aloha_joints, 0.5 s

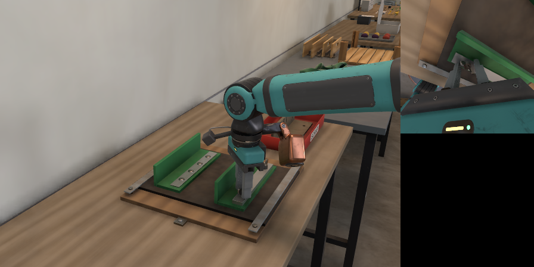R joints 7 -10 116 0 73 124, 542 -60 893, 0 0 -100, 76 -65 0, 31. Camera 149 714 1402, 51 -76 -39, -83 -56 1
[0.124, -0.167, 2.033, -0.001, 1.275, 2.158, 0.28]

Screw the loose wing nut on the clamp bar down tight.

[0.125, -0.256, 1.950, -0.003, 1.318, 1.967, 0.41]
